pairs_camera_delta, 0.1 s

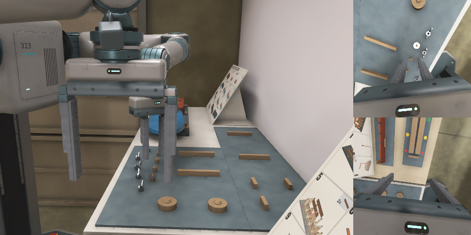R -82 81 431, -1 97 24, -100 -2 2, 128. L -65 102 824, -2 97 25, -88 10 -46, 38. Base. Camera 360, 2 -97 -24

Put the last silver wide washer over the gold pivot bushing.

R: position x=+0 y=+0 z=+0 rotation rx=-0.1 ry=+0.0 rz=+0.0 | L: position x=+1 y=+15 z=-47 rotation rx=-0.6 ry=+0.1 rz=-0.3 | base forward=+0 left=+0 turn_left=+0.0
